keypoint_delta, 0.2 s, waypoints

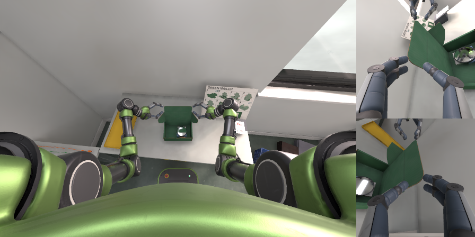R 120 712 449, -85 31 43, 5 -77 64, 30, tips 0 -24 145, 12 23 147, -12 23 147. L -121 712 449, 84 32 44, 4 77 -63, 30, tips 0 24 146, 12 -24 147, -12 -23 146. Base. Head 0 62. Camera 1007, 0 88 47, 100 0 0

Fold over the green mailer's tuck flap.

R472501517502505494499516493t500500500i500500500m500500500 L529500517498515488500514500t500500500i500500500m500500500 B500500500
